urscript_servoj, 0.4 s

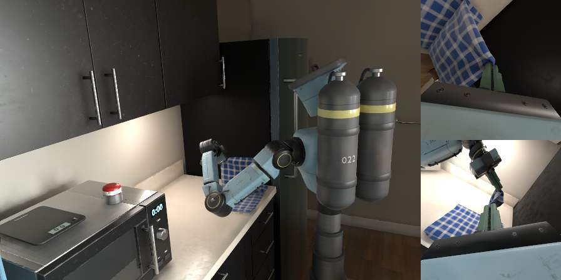R joints 80 12 -104 125 -16 -54 -121, 335 180 1126, 48 87 -9, 73 -35 59, 3. L joints 11 48 17 120 -96 77 107, 448 327 1129, 63 -58 -52, 72 17 68, 2. Torso joints 352. Camera -1141 861 1678, 93 -27 -26, -30 -95 -7
servoj([1.4006, 0.2147, -1.8102, 2.1902, -0.2770, -0.9453, -2.1165]) # right
rq_move(249) # right
servoj([0.1851, 0.8435, 0.2957, 2.0883, -1.6831, 1.3430, 1.8719]) # left
rq_move(250) # left
set_torso([0.352])

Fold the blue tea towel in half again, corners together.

servoj([1.3925, 0.1293, -1.9295, 2.1032, -0.3450, -0.8441, -2.1925]) # right
rq_move(254) # right
servoj([0.0538, 0.8947, 0.3453, 2.0125, -1.5884, 1.4337, 1.4665]) # left
rq_move(255) # left
